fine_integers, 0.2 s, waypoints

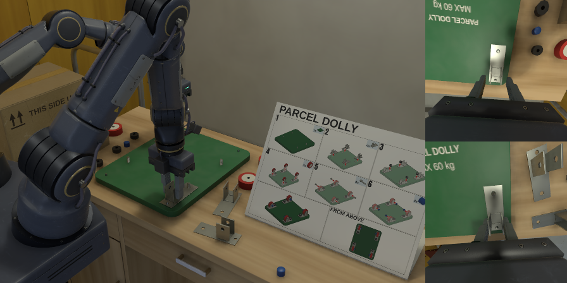R 374 -203 803, 0 0 -100, -1 -100 0, 30. L 643 18 840, -1 0 -100, 1 100 0, 46. Base. Camera -411 -912 1550, 70 52 -50, 59 -81 -2
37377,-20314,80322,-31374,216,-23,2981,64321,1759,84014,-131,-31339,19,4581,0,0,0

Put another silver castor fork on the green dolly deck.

37360,-20300,80462,-31435,216,42,4581,64323,1791,83998,-130,-31341,16,4581,60,26,-12
